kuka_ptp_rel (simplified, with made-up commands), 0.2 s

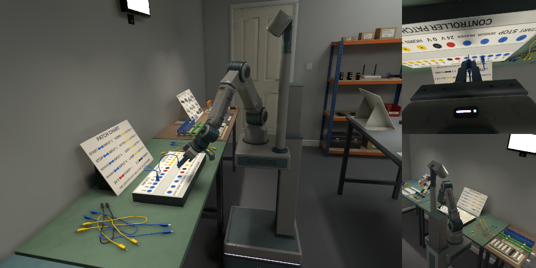R joints -70 36 -5 106 -67 40 121, 409 461 121, 68 1 -73, -1 100 1, 11. Torso joints 519. Base. Camera 36 1477 639, 24 -92 -32, -97 -23 -5

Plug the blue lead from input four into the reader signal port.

PTP_REL {A1 -0.50, A2 1.74, A3 -0.64, A4 0.02, A5 -1.47, A6 -0.95, A7 2.33}
GRIP(0.0)
